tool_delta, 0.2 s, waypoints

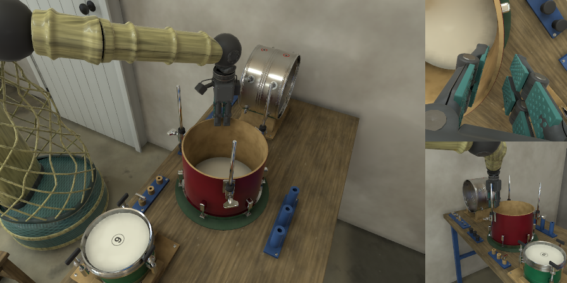R 40 589 710, 0 100 0, -6 0 100, 30. Base. Camera 1556, 1 70 71, 100 -2 0

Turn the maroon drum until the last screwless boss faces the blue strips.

R501499520500500500470 B500500500
